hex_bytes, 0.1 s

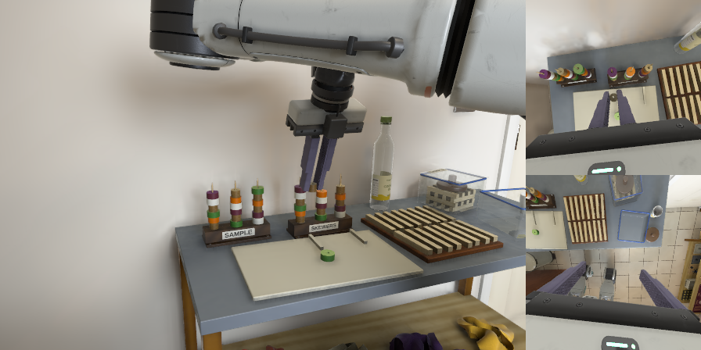R 520 44 651, 0 100 0, 99 0 14, 128. L 94 208 706, -11 94 32, 95 0 32, 17. Base. Camera 343, 0 26 96, 100 1 0

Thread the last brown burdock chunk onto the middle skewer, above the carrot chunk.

8008008008008008000008D189F7DF800800800E3F800800800
